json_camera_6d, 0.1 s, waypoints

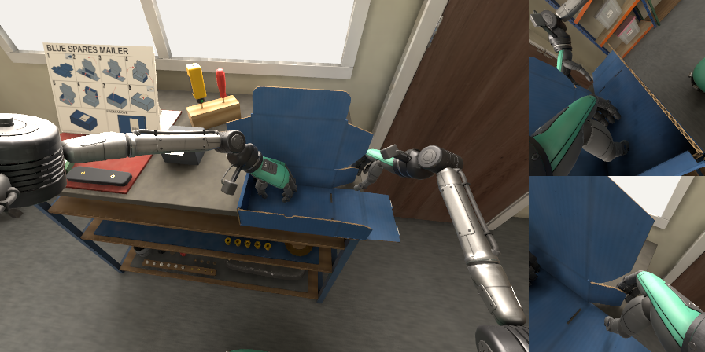R 259 8 672, -39 61 69, -7 -76 64, 42, tips 15 18 124, 21 75 125, 4 75 125, -12 76 122, -27 78 109. L 29 57 662, 3 56 82, -99 -9 10, 41, tips 15 -19 125, 21 -75 125, 4 -75 125, -13 -76 122, -27 -78 109. Base. Head 8 41. Camera 1306, -2 -67 -74
{"right": {"position": [0.259, 0.008, 0.672], "rotation": [-0.920, -0.201, -0.337, -0.068, -0.763, 0.642], "gripper": 0.042, "thumb": [0.015, 0.018, 0.124], "index": [0.021, 0.075, 0.125], "middle": [0.004, 0.075, 0.125], "ring": [-0.012, 0.076, 0.122], "little": [-0.027, 0.078, 0.109]}, "left": {"position": [0.029, 0.057, 0.662], "rotation": [-0.129, 0.821, -0.556, -0.991, -0.088, 0.101], "gripper": 0.041, "thumb": [0.015, -0.019, 0.125], "index": [0.021, -0.075, 0.125], "middle": [0.004, -0.075, 0.125], "ring": [-0.013, -0.076, 0.122], "little": [-0.027, -0.078, 0.109]}, "base": [0.000, 0.000, 0.000], "head": [0.139, 0.720]}

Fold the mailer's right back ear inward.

{"right": {"position": [0.262, 0.024, 0.658], "rotation": [-0.943, -0.268, -0.199, 0.055, -0.712, 0.700], "gripper": 0.042, "thumb": [0.015, 0.018, 0.124], "index": [0.020, 0.075, 0.125], "middle": [0.004, 0.074, 0.125], "ring": [-0.012, 0.076, 0.122], "little": [-0.027, 0.078, 0.109]}, "left": {"position": [0.025, 0.066, 0.672], "rotation": [-0.136, 0.818, -0.559, -0.991, -0.112, 0.079], "gripper": 0.043, "thumb": [0.015, -0.019, 0.125], "index": [0.022, -0.077, 0.126], "middle": [0.004, -0.075, 0.125], "ring": [-0.013, -0.076, 0.122], "little": [-0.027, -0.078, 0.109]}, "base": [0.000, 0.000, 0.000], "head": [0.139, 0.718]}
